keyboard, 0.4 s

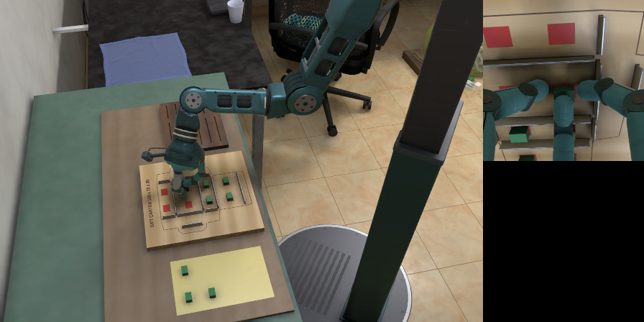R -144 976 873, 0 100 0, 36 0 93, 20, tips 0 -26 153, 22 12 152, 3 -2 142. Base. Camera 1016, 0 71 70, 100 0 0

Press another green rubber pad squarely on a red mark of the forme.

> d2 r19 s5 z2 index -3 -2 2 middle 1 -1 0
